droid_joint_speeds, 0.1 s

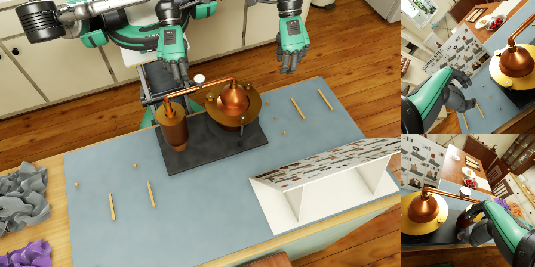R joints 136 17 -90 106 90 -98 111, 419 45 280, 6 12 -99, 92 -38 1, 36, tips 15 22 125, 23 72 125, 6 73 125, -10 40 66, -21 39 60. L joints 133 79 -96 110 91 -81 24, 479 328 264, -1 0 -100, -99 14 1, 34, tips 15 -22 124, 23 -71 126, 6 -72 125, -10 -40 66, -22 -39 59. Torso joints 235. Base. Camera 1020 -56 929, -51 10 -85, 31 95 -7

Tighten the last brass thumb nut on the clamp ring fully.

[-0.20, -0.13, -0.17, 0.04, -0.23, 0.12, 0.19, 0.63, 0.000, 0.000, 0.000, 0.000, 0.000, 0.000, 0.000, 0.000, 0.000, 0.000, 0.000, 0.000, 0.000, 0.000, 0.000, 0.01, 0.00, 0.01, -0.01, 0.01, -0.01, -0.01, 0.64, 0.000, 0.000, 0.000, 0.000, 0.000, 0.000, 0.000, 0.000, 0.000, 0.000, 0.000, 0.000, 0.000, 0.000, 0.000, 0.000, 0.000, 0.000, 0.00]
